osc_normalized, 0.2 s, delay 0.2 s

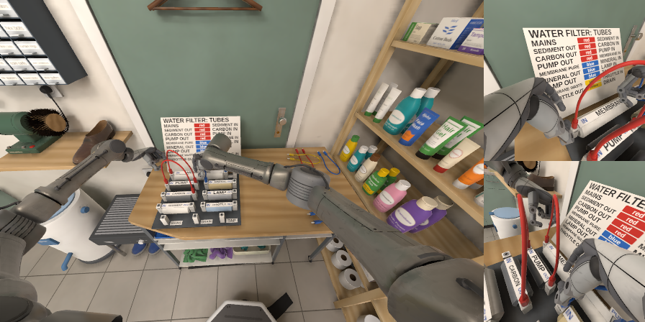R 648 252 957, -26 23 -94, 77 63 -6, 11, tips 17 32 122, 18 71 124, 6 47 82, -11 43 74. L 685 432 965, -5 -57 -82, -100 7 1, 10, tips 17 -32 122, 18 -69 123, 7 -46 76, -11 -45 66. Base. Head 3 43. Camera 140 10 1535, 72 4 -69, 6 -100 0

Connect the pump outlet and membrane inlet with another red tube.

[-0.009, -0.086, 0.338, -0.016, -0.008, -0.020, 0.79, 0.000, 0.000, 0.000, 0.000, 0.000, 0.000, -0.003, -0.001, -0.008, 0.000, 0.000, 0.000, -0.004, -0.210, 0.260, 0.044, -0.060, -0.082, 0.81, 0.000, 0.000, 0.000, 0.000, 0.000, 0.000, 0.000, 0.000, 0.000, 0.000, 0.004, 0.008, 0.000, 0.000, 0.000, 0.000, 0.000]
